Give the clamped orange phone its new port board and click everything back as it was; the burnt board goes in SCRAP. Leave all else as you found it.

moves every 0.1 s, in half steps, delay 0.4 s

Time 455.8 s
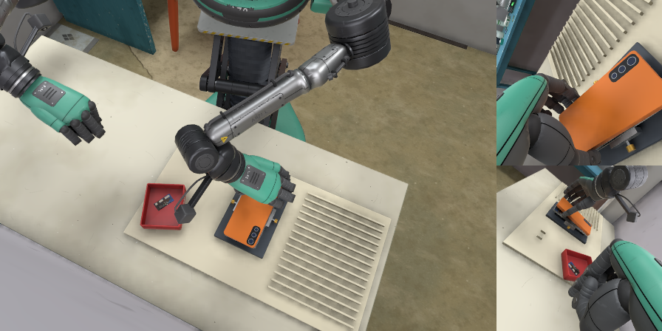C564 R431647339518598491589480458000t521544580i518547624m506544574r490540567l477539560e379632426 L510666315509595531408496540067t515491625i521410626m504408625r488408622l473412609e548606363

Lt501477497i500511500m500506499
Lt501485498i500507500
L501502501499500499500t500490499i500506500m500505500r500502500l500502500
L501502501497500500500t500494499i500504500m500504500
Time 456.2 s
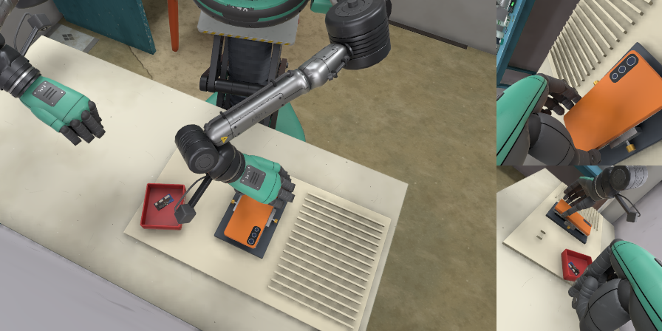C564 R431647339518598491589480458000t521544580i518547624m506544574r490540567l477539560e379632426 L510666315509595531408496540064t515489625i521410626m504410625r488412622l473411609e548606363

L501504501496500501500t500496500i500503500m500503500
L501502501493500501500t500497500i500502500m500502500
L501504501t501497500i500501500
L501504501494500500500t501498500
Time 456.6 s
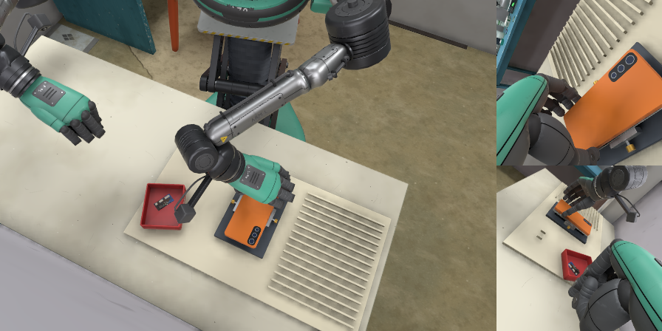C564 R431647339518598491589480458000t521544580i518547624m506544574r490540567l477539560e379632426 L510667315509595530408497540064t515489624i521410626m504410625r488415622l473414609e548606362

L501506501
L501504501496500501500t501498500i501500500m500501500
L501504501497500500500t501498500
Li500499500
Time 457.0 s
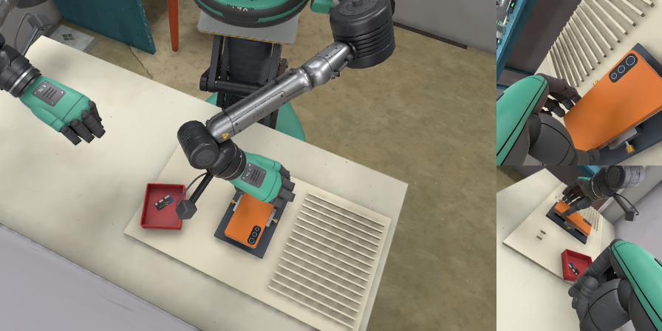C564 R431647339518598491589480458000t521544580i518547624m506544574r490540567l477539560e379632426 L510668315509596526408498540065t515490624i521410625m504410625r488415622l472414609e550605362

L500502500i499500500
Lm500502500
Li500501500
Lt500499500i501500500m500501500
